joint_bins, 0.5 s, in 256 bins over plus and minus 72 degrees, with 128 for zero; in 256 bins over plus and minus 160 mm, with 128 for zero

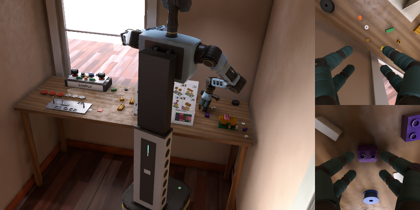R joints 37 34 -73 84 54 -64 -130, 419 -131 826, 0 15 -99, -100 4 1, 42, tips 18 -29 131, 19 29 131, -19 29 131, -19 -29 131. L joints 65 49 -62 110 77 -104 18, 449 200 1123, 0 0 -100, -79 61 0, 47, tips 19 31 131, 19 -32 131, -19 -31 131, -19 31 131. Torso joints 864. Base. Camera -1383 -671 1904, 77 39 -50, 48 -88 5

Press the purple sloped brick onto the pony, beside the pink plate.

128 128 128 128 128 128 128 47 128 137 128 128 119 128 128 118 128 128 138 128 128 128 128 128 128 128 128 108 128 128 128 128 128 128 128 128 128 128 128 128 128 128 128 128
